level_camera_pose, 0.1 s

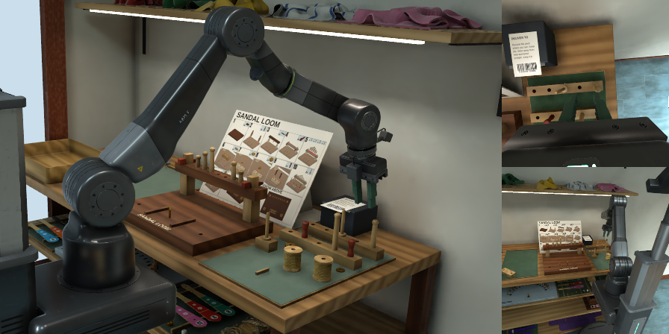R 309 473 1466, 18 97 18, 68 1 -73, 30. Base. Camera 626, 1 26 96, 100 -5 0
R577618616518597518568501427030 B500500500

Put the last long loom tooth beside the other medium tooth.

R583619613519597517568500427030
